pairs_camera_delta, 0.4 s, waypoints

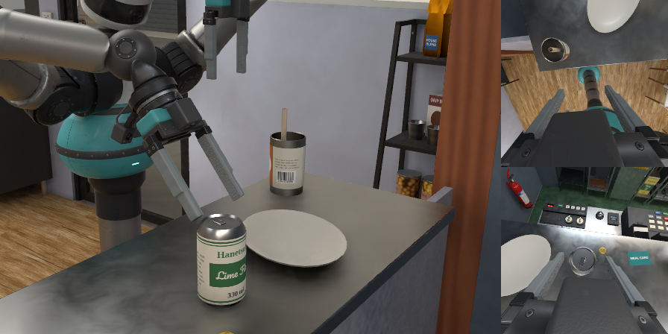R -47 44 815, 51 86 -10, -56 24 -79, 80. L -45 -185 1169, -1 95 31, -59 24 -77, 80. Camera 1679, 1 -95 -31

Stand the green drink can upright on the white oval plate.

R: position x=-3 y=+37 z=+16 rotation rx=-2.8 ry=+1.3 rz=-4.3 | L: position x=+0 y=+0 z=+0 rotation rx=+0.0 ry=+0.0 rz=-0.1
